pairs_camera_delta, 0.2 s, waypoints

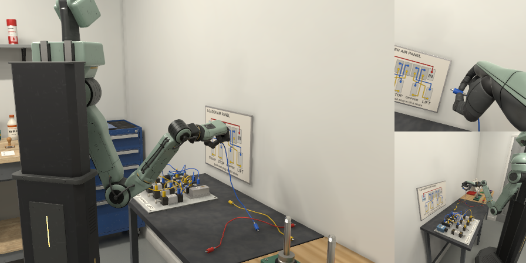R 101 45 1601, 36 58 73, 76 -63 13, 0, tips 23 41 128, 25 66 131, 8 54 76, -13 52 67. Base. Camera 651, 0 -98 -19

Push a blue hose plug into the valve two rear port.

position x=-1 y=-37 z=-17 rotation rx=+1.0 ry=+0.9 rz=-4.8 grip=-1 thumb thumb_x=+2 thumb_y=+15 thumb_z=-7 index index_x=+3 index_y=-14 index_z=-7 middle middle_x=+0 middle_y=+0 middle_z=+0 ring ring_x=+0 ring_y=+0 ring_z=+0 | base forward=+0 left=+0 turn_left=+0.0
